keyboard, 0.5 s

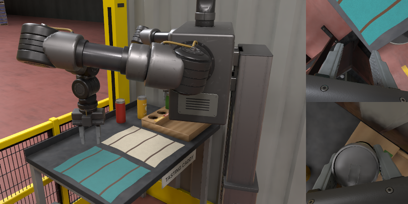R 106 621 1678, -7 92 37, 98 1 17, 54. L -229 511 927, 0 100 0, 100 0 3, 45. Base. Camera 1537, 0 36 93, 100 0 0

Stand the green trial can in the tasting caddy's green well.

R> f1 z18
